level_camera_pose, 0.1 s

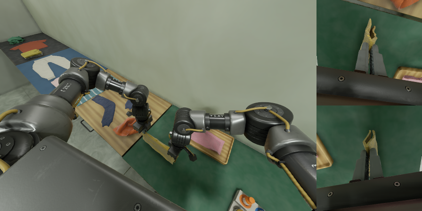R 94 659 242, 0 100 1, -60 0 -80, 4. L -84 659 378, 0 100 0, 61 -1 79, 5. Base. Head 25 48. Camera 816, 0 75 67, 100 0 0
R523665310500600501440500420004 L479665344500600500561499579005 B500500500 E500500

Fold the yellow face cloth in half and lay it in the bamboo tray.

R532657314503600504440505420006 L487657348503600504560495579006
